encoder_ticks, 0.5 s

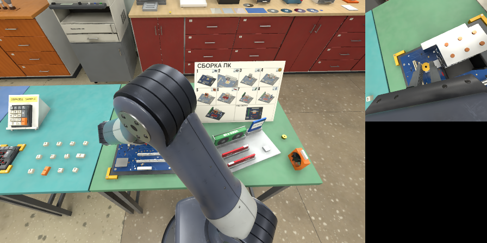R joints -57 43 90 -52 42 102, 437 365 76, 58 -7 -81, -11 -99 0, 19. Torso joints 510. Base. Head 0 52. Camera 16 155 688, 62 0 -79, 0 -100 0
1400,2541,3072,1454,2523,3210,19,510,0,0,2048,2047,2639

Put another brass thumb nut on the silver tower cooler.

1404,2557,3072,1439,2511,3227,0,510,0,0,2048,2046,2639
